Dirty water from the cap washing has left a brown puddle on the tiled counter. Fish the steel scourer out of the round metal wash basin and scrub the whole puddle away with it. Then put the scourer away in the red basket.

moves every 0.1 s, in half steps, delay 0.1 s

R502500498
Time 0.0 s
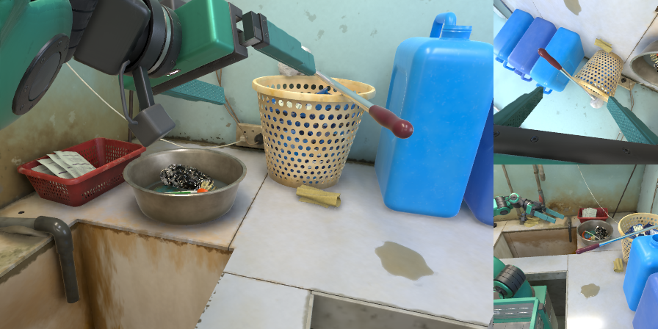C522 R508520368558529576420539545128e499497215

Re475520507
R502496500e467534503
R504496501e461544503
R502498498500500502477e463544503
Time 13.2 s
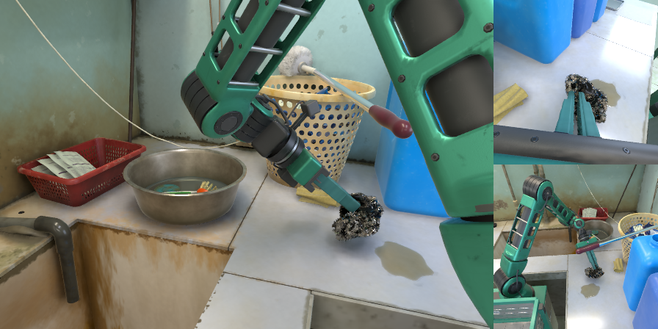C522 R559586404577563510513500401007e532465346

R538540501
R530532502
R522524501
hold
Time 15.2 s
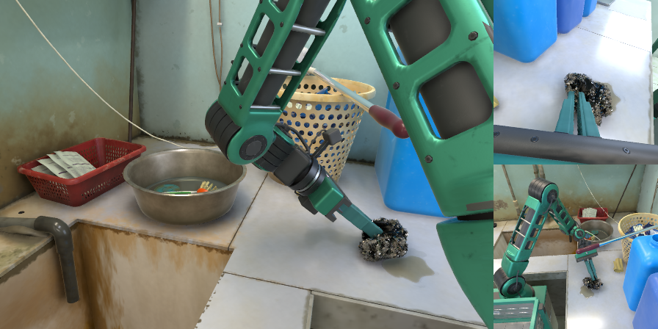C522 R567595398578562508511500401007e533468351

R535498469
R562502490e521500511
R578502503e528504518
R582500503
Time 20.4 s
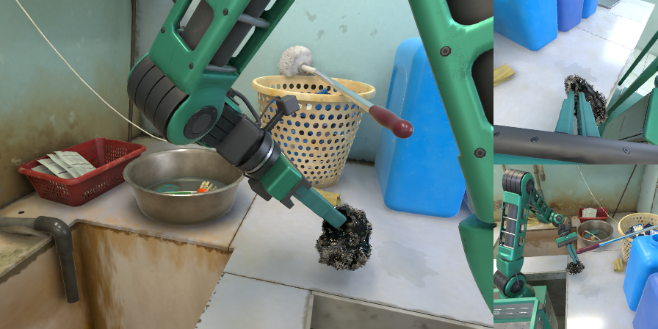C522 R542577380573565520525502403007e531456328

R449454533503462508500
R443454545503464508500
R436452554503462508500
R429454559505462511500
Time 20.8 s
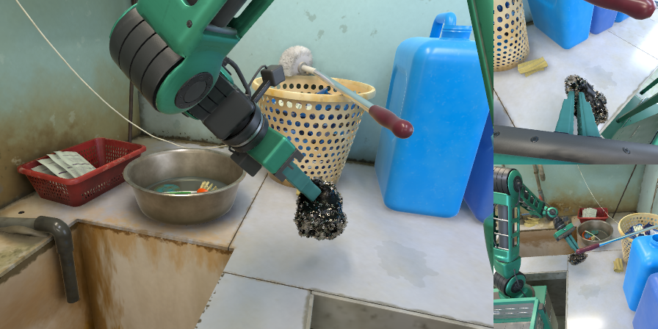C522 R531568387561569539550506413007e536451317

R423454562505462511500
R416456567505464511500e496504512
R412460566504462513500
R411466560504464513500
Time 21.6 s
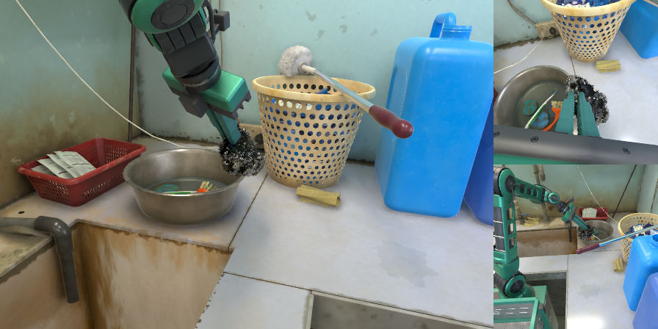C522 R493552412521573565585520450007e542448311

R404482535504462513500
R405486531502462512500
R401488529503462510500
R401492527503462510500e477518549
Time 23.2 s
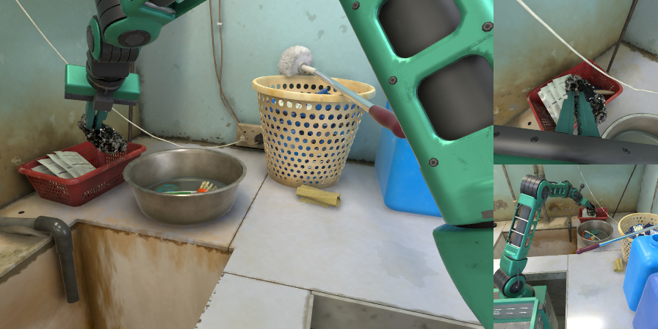C522 R415560444456568559586515548007e524466343

R485536561515494480500
R497516534510498489500
hold
R506496501
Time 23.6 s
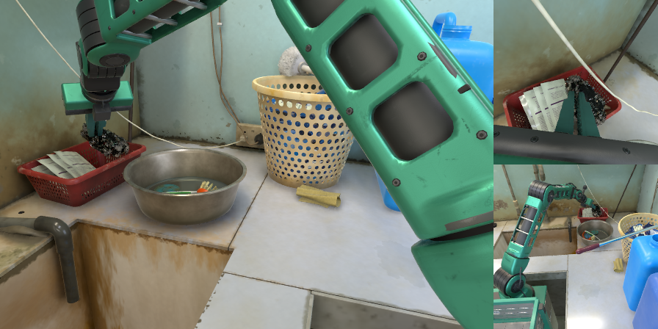C522 R411567455462568562585500553007e513476349

hold
R502498498
hold
hold
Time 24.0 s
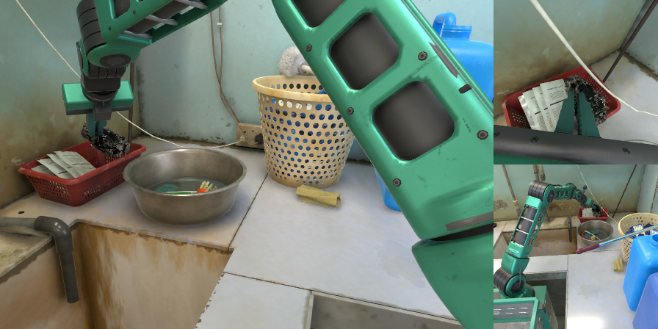C522 R411567454462568562585500552007e513476349

hold
hold
hold
hold
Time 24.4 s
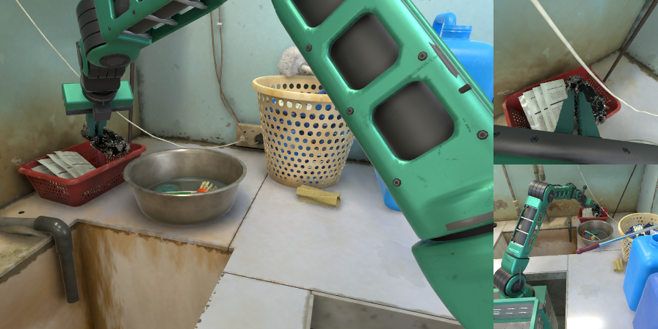C522 R411567454462568562585500552007e513476349

R499506508
R494518515
R489530523
R487532522
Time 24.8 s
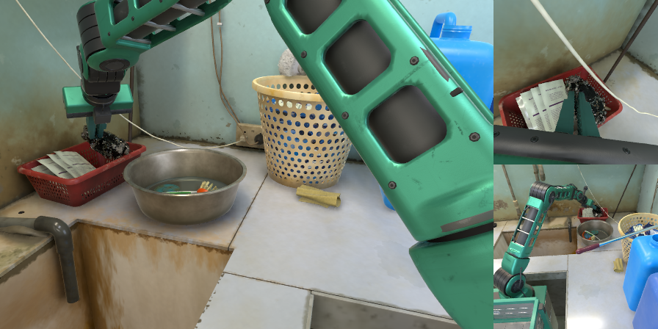C522 R410570457462568562585500552007e512478350

R492536517e465556533
R497534510
R501528504
R502520498
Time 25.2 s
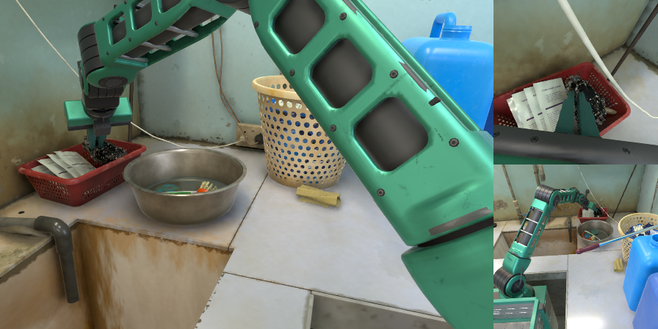C522 R408577460462568562585500552007e509484355

hold
hold
R502498500
R502498500
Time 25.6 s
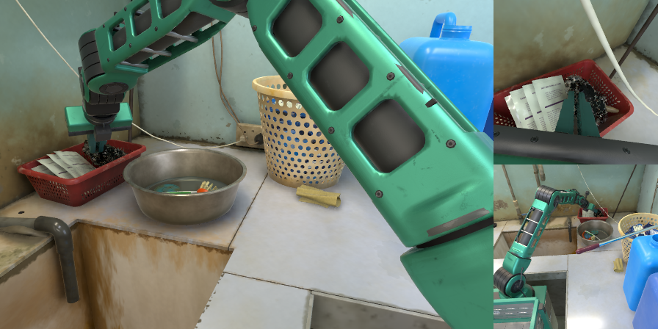C522 R408580460462568562585500552007e509485356

hold
hold
hold
R502498498500500500538
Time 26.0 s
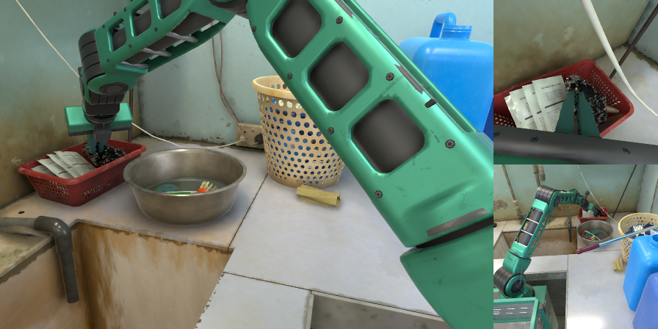C522 R408580460462568562585500552007e509485356

hold
hold
hold
hold
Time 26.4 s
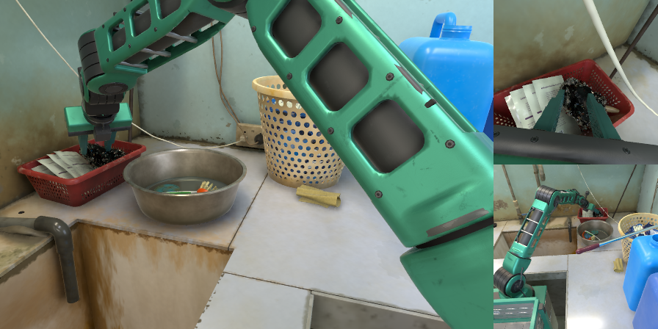C522 R408580460462568562585500552045e508486356

hold
R505492497
R510478489
R515460482
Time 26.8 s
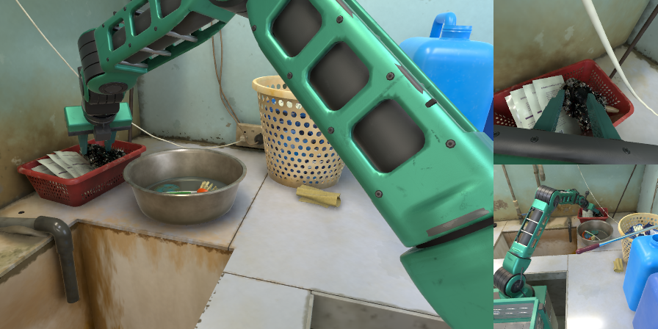C522 R408579459462568562585500552045e509485356

R522446473
R529440466
R540438461
R552442457
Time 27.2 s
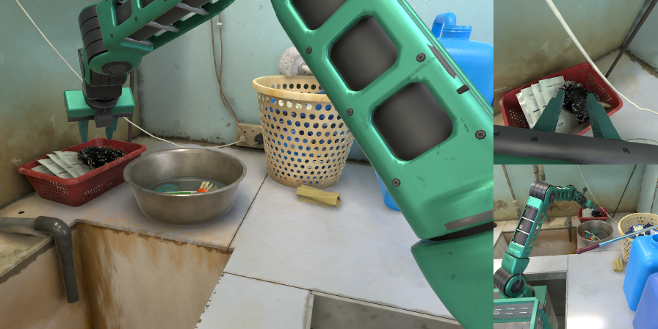C522 R413569453461568562585500553045e513477350

R565452453
R574458450
R582460451
R579464453
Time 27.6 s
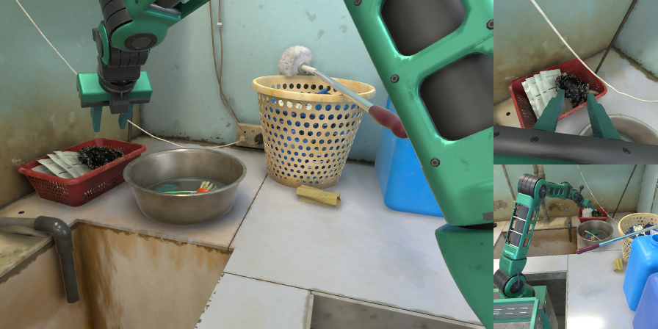C522 R426559443461568563585500552045e524465341

R566472459
R549478470
R524488485
hold
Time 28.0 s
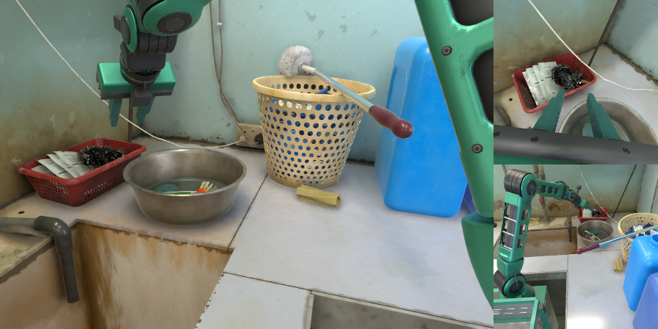C522 R438554436461568563585500553045e535456331

hold
hold
hold
hold
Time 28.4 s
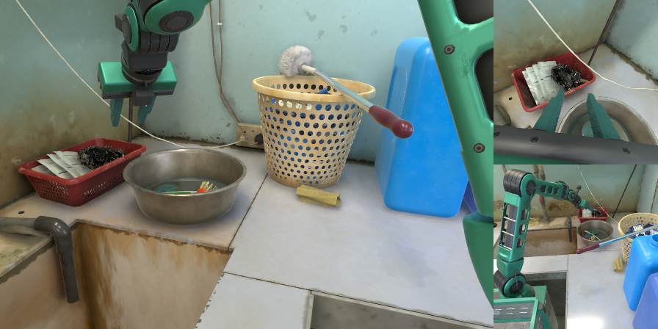C522 R438554436462568562585500552045e535456330

hold
hold
hold
hold
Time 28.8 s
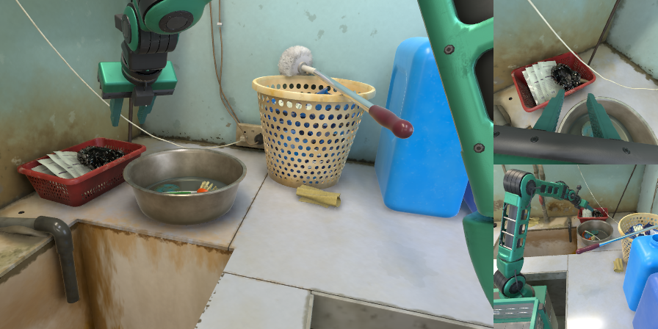C522 R438554436462568562585500552045e535456330

hold
hold
hold
hold
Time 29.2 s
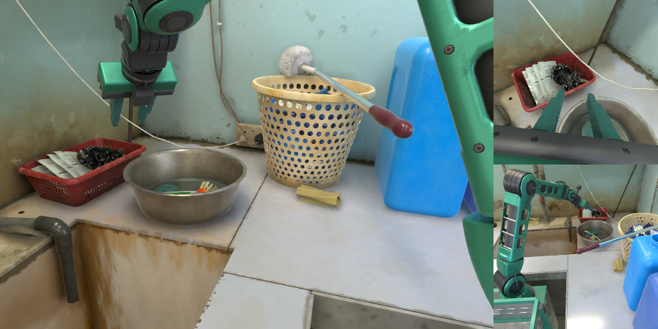C522 R438554436462568562585500552045e535456330

hold
hold
hold
hold
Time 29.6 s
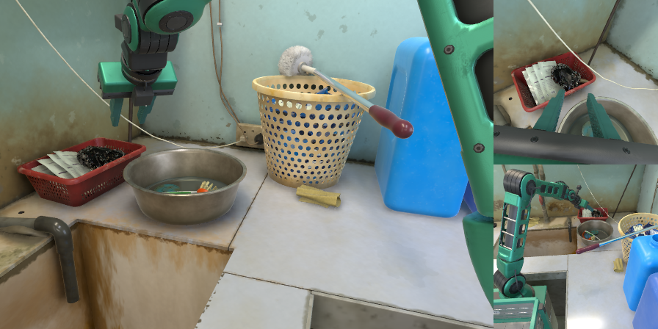C522 R438554436462568562585500552045e535456330

done
